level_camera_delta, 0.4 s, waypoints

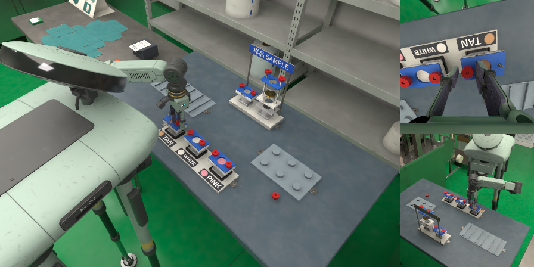R -85 802 814, 0 100 0, -52 0 85, 37. Base. Camera 899, 0 73 68, 100 0 0

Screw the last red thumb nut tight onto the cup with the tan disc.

R523460482500481500505 B500500500
